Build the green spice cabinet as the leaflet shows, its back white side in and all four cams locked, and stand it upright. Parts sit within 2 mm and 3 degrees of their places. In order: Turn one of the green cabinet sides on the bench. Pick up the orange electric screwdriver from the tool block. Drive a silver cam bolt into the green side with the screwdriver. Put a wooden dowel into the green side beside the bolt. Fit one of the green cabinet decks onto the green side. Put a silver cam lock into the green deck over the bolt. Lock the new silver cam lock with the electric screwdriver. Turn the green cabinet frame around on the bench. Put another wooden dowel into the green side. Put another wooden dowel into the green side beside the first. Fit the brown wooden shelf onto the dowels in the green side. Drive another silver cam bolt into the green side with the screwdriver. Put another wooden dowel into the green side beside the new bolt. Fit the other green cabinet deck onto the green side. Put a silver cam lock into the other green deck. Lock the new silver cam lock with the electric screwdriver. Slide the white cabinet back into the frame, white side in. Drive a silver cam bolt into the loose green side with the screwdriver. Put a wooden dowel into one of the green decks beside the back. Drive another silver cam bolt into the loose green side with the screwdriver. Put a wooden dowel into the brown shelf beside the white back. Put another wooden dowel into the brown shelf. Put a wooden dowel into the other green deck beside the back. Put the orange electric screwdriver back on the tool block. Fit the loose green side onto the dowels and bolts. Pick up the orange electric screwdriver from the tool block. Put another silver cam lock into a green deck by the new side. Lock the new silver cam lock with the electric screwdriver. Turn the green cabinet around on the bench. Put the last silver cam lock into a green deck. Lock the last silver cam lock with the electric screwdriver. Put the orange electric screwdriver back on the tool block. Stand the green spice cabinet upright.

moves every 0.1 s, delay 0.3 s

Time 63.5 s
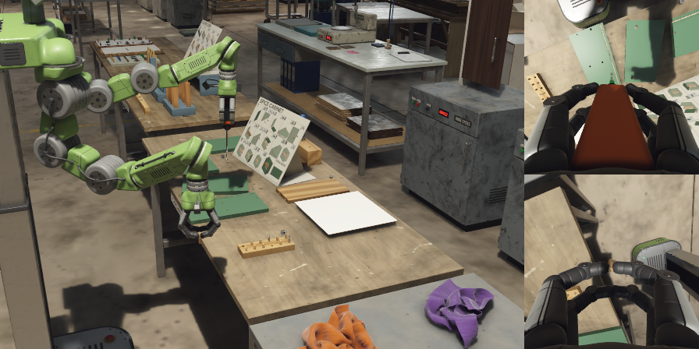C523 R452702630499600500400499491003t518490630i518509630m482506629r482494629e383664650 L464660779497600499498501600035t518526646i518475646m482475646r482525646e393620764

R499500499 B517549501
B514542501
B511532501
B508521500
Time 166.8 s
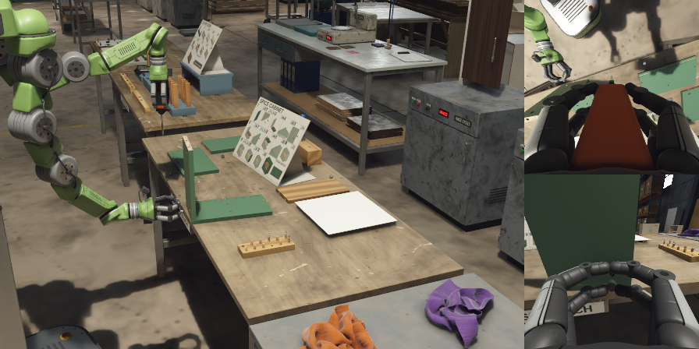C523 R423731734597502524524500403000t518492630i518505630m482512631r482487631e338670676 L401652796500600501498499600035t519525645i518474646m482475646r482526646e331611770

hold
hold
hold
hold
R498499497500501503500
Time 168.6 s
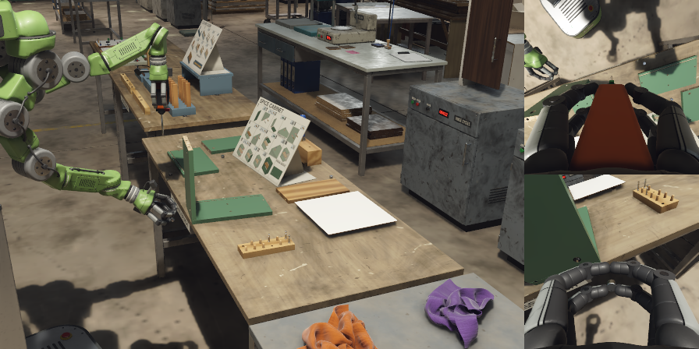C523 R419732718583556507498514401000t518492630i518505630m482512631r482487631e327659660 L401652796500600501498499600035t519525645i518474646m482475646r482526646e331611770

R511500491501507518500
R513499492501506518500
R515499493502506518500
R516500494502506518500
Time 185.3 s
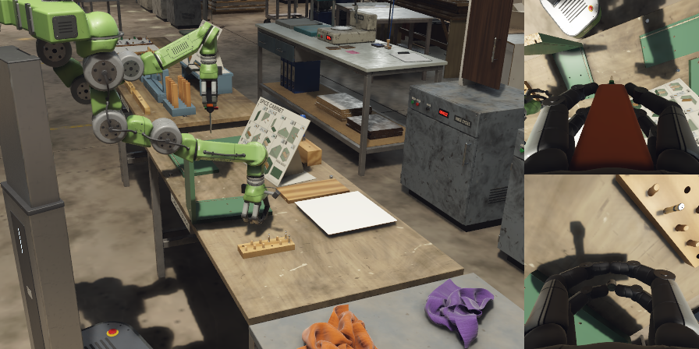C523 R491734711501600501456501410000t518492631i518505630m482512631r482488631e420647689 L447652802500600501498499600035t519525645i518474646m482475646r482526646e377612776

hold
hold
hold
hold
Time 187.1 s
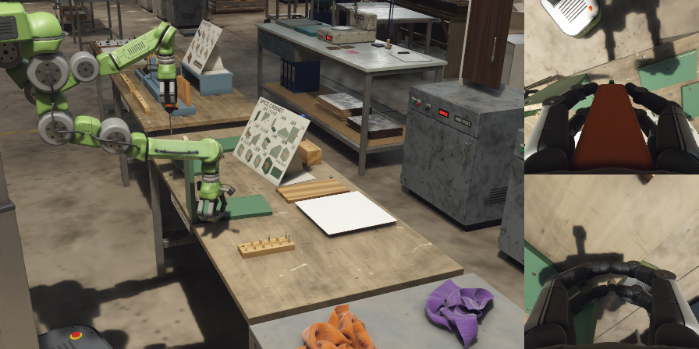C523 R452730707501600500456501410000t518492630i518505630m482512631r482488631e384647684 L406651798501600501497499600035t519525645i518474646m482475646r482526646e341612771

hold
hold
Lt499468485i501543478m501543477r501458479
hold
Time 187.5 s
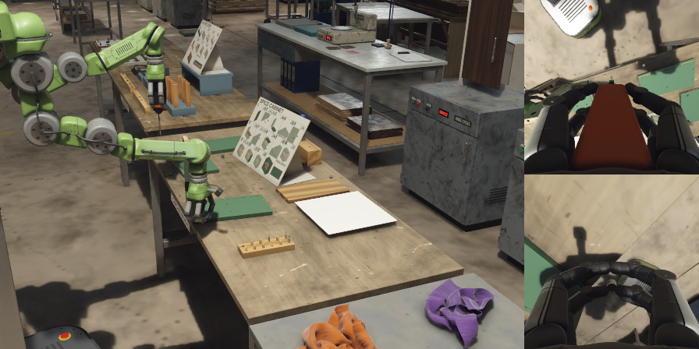C523 R444731706501600500456501410000t518492630i518505630m482512631r482488631e374646683 L398651797501600501497499600035t519525645i518474646m482475646r482526646e330612770

Ri500498499
hold
hold
hold
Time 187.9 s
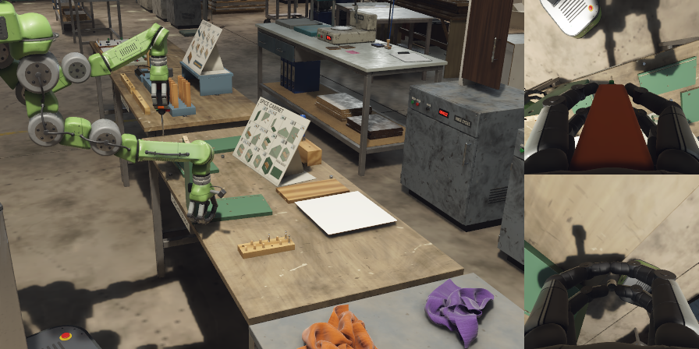C523 R446732706500600500456501410000t518492630i518505630m482512631r482488631e374646683 L401652797500600501497499600035t519525645i518474646m482475646r482526646e330612770

hold
hold
hold
hold
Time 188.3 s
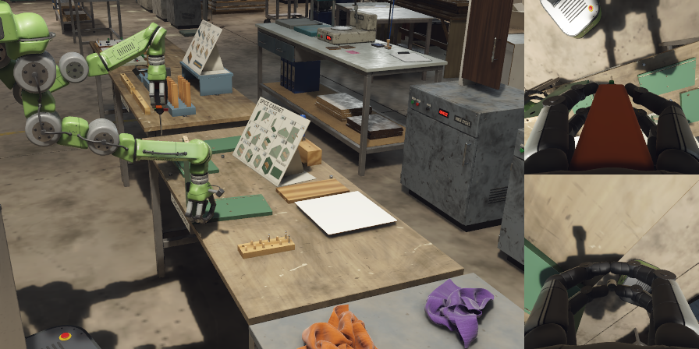C523 R445731706501600500456501410000t518492630i518505630m482512631r482488631e374646683 L400652797500600501497499600035t519525645i518474646m482475646r482526646e330612770

hold
hold
hold
hold
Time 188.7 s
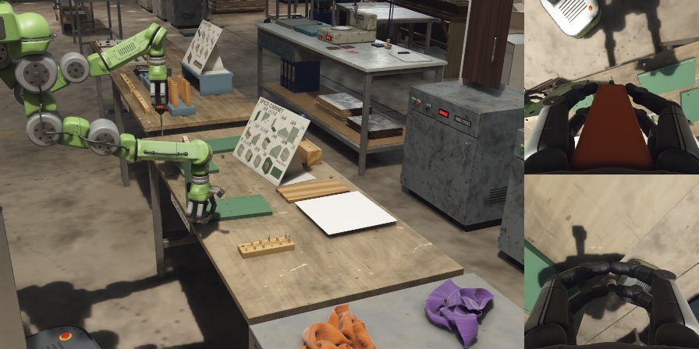C523 R445731706501600500456501410000t518492630i518505630m482512631r482488631e374647683 L400652797500600501497499600035t519525645i518474646m482475646r482526646e330612770

R496499500500499498500
R491499501500498495500
R484499502499497490500
R478499502498496486500
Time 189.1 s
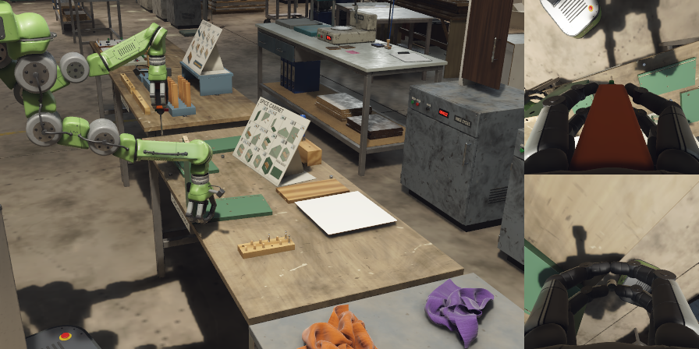C523 R445731706501600500456501410000t518492630i518505630m482512631r482488631e374647683 L400652797500600501497499600035t519525645i518474646m482475646r482526646e330612770

R475499502498495484500
R476499503499494483500
R477500504499494483500
R478501505498494483500
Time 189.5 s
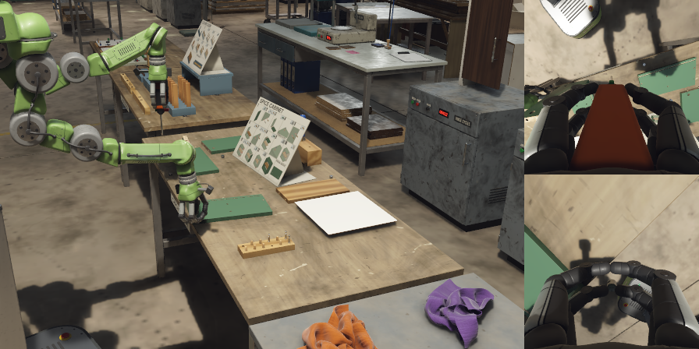C523 R439731707517598499462506408000t518492630i518505630m482512631r482488631e360650680 L400652797500600501497499600035t519525645i518474646m482475646r482526646e330612770

R480501505498494483500
R481501505499494483500
R482500506499494483500
R484501506498495483500
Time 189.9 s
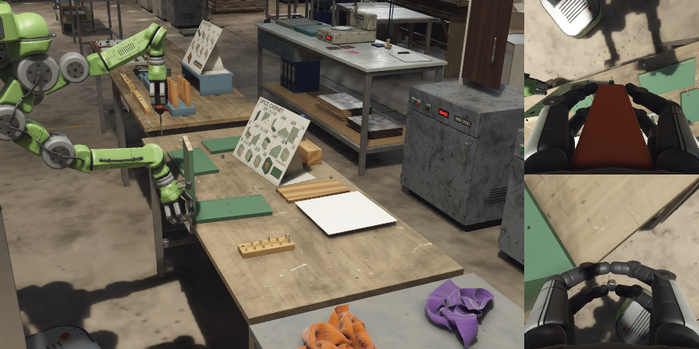C523 R430731709542591499473512404000t518492630i518505630m482512631r482488631e340654673 L400652797500600501497499600035t519525645i518474646m482475646r482526646e330612770

R486501507498495483500
R488501509499494482500
R490501510499494483500
R491501510499494483500
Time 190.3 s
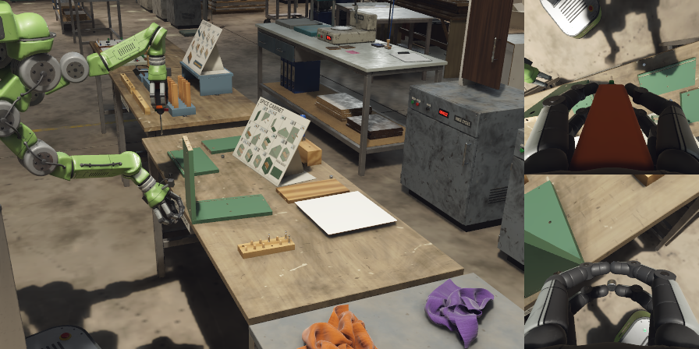C523 R423731712563577501484514402000t518492630i518505630m482512631r482488631e328656665 L400652797500600501497499600035t519525645i518474646m482475646r482526646e330612770

R494501511499494483500
R495501512499494483500
R497501513498494482500
R499501513498494482500
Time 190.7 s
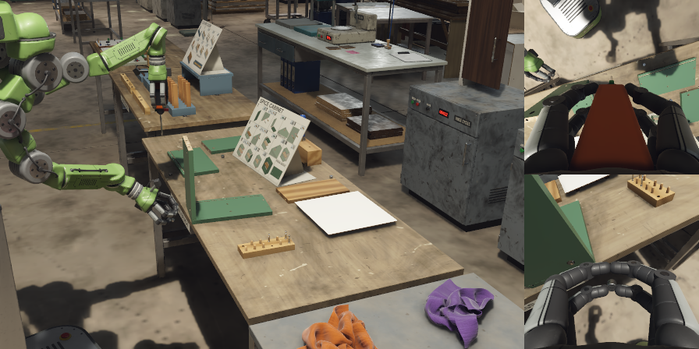C523 R420731716581559506497515401000t518492630i518505630m482512631r482488631e325660659 L400652797500600501497499600035t519525645i518474646m482475646r482526646e331612770

R501500514499494483500
R502500515499494483500
R503500516498494483500
R504501516498495483500
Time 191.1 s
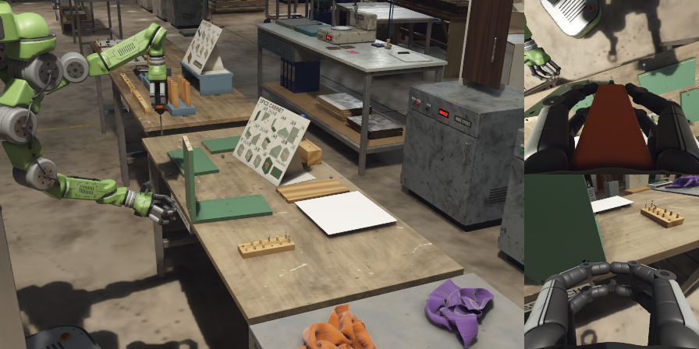C523 R420731723592536513510511401000t518492630i518505630m482512631r482488631e327666659 L400652797500600501497499600035t519525645i518474646m482475646r482526646e331612770

R505501516499495483500
R505500515499494485500
R504499511499496489500
R502499506499498493500
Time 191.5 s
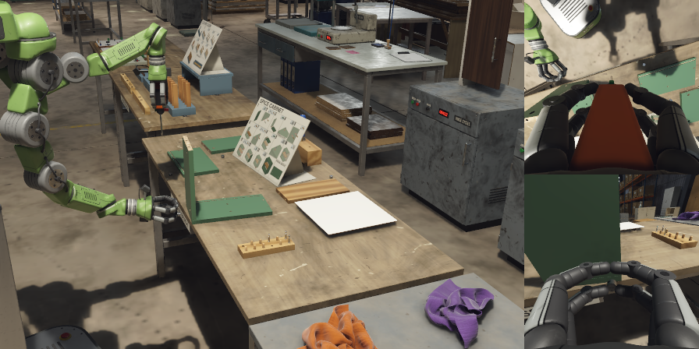C523 R422731730597512520520505402000t518492630i518505630m482512631r482488631e332672666 L400652797500600501497499600035t519525645i518474646m482475646r482526646e330612770

R500499503
R499499500500499499500
hold
hold
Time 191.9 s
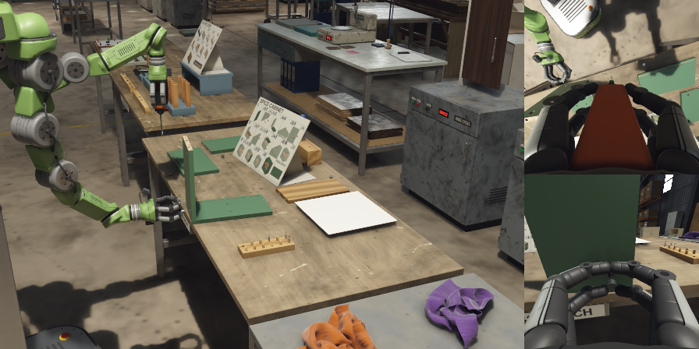C523 R424731734597498525525500403000t518492630i518505630m482512631r482488631e337674675 L400652797500600501497499600035t519525645i518474646m482475646r482526646e330612770

R499499500
hold
hold
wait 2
R504498501500500501500 L498498499
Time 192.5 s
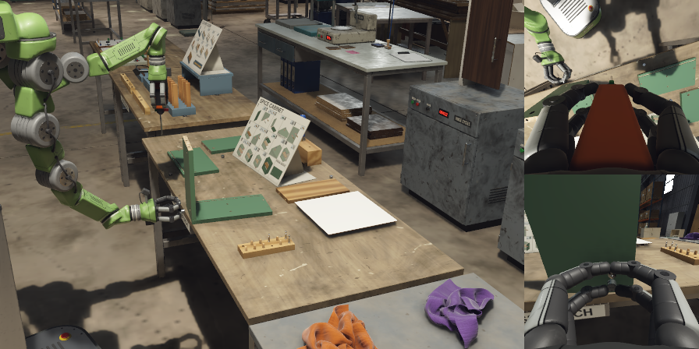C523 R424731735597498526526500403000t518492630i518505630m482512631r482488631e337674675 L400652797500600501497499600035t519525645i518474646m482475646r482526646e330612770

R509498502499500502500
R511497502499499503500
R510498502499499503500
R506498501
hold
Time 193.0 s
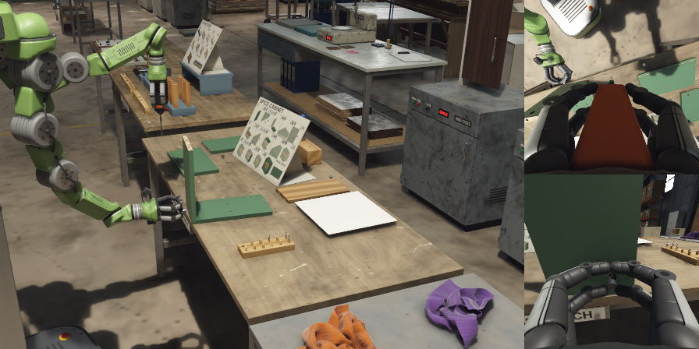C523 R426731735597499526526500403000t518492630i518505630m482512631r482488631e338674675 L400652797500600501497499600035t519525645i518474646m482475646r482526646e330612770

hold
hold
hold
hold
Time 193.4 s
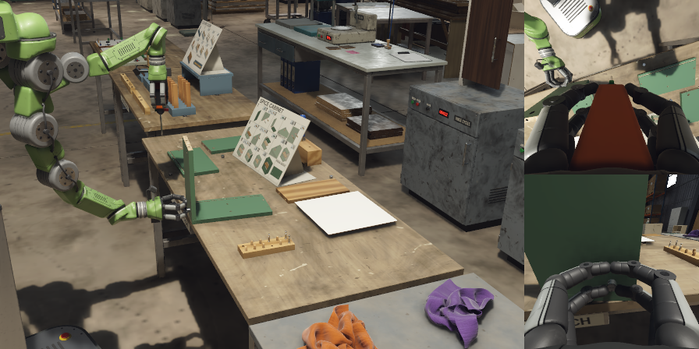C523 R429731736596502527527500404000t518492630i518505630m482512631r482488631e338674675 L400652797500600501497499600035t519525645i518474646m482475646r482526646e330612770

hold
R499500500
R500500500
R501500500
R501501501
R501501501
R502501500
R502500500
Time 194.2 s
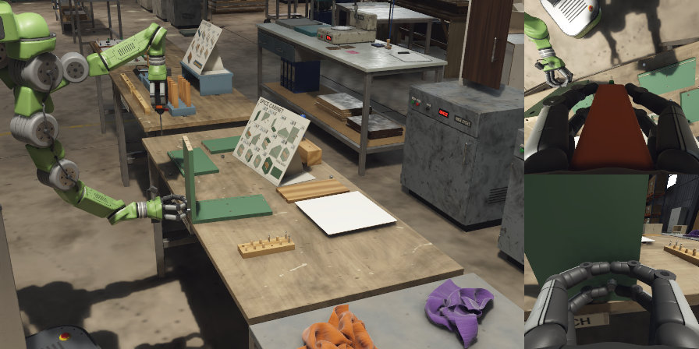C523 R429731736596502527527500404000t518492630i518505630m482512631r482488631e338674675 L400652797500600501497499600035t519525645i518474646m482475646r482526646e330612770

R502499500
R502498500
R503498500
hold
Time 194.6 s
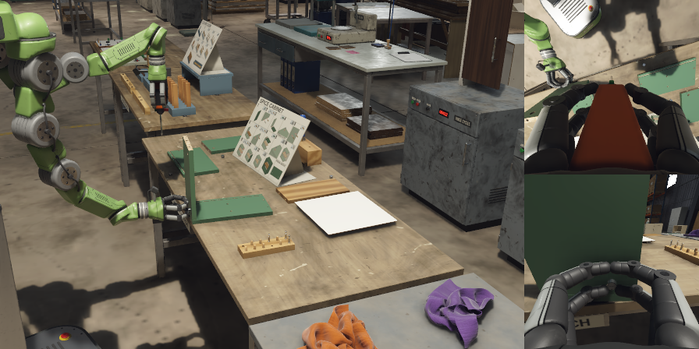C523 R430731736596502527527500404000t518492630i518505630m482512631r482488631e339674677 L400652797500600501497499600035t519525645i518474646m482475646r482526646e330612770

R501499500
hold
hold
hold
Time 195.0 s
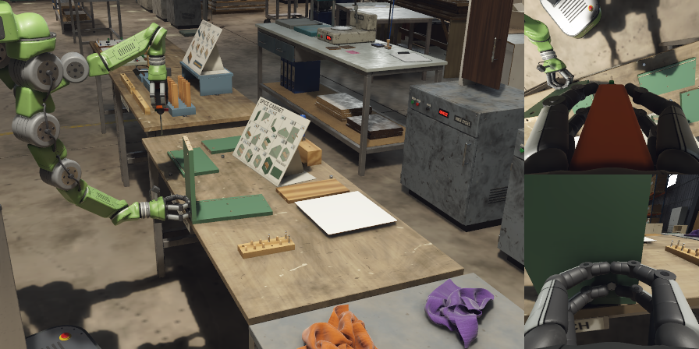C523 R432731737596502527527500404000t518492630i518505630m482512631r482487631e340674677 L400652797500600501497499600035t519525645i518474646m482475646r482526646e330612770

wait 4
Rt500501499
Rt500498500i500502500m500499499r500501499
Rt500492500i500509500m500504499r500497499
Rt500488501i500515501m500507500r500493500
Rm500508500r500493500
Rt500494501
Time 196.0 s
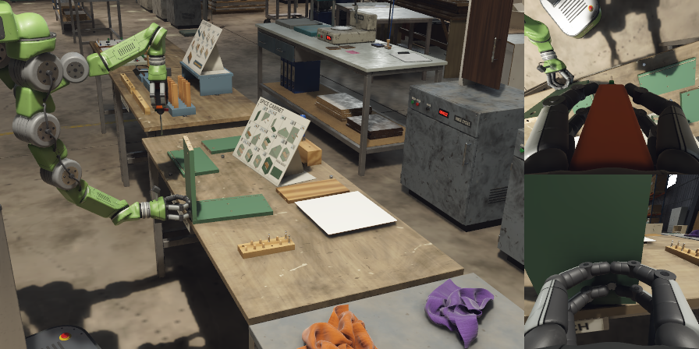C523 R432731737596502527527500404000t518492630i518506630m482512631r482488631e340674677 L400652797500600501497499600035t519525645i518474646m482475646r482526646e330612770

Rt500498500i500503500
Rr500499500
hold
R496498499
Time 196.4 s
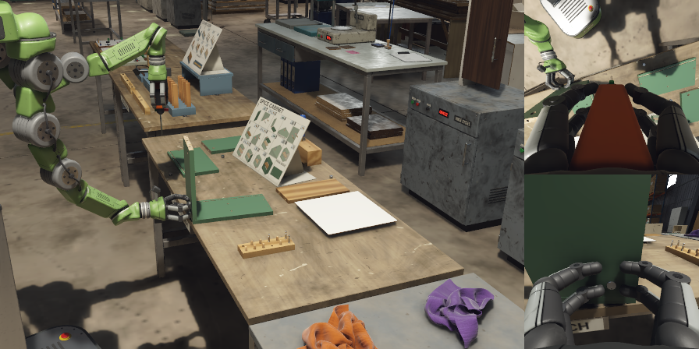C523 R432731737596502527527500404023t518480631i518519631m482519630r482481630e340674677 L400652797500600501497499600035t519525645i518474646m482475646r482526646e330612770

R492498498
R486498496
R482497495
R484497495
R489498497500500500500
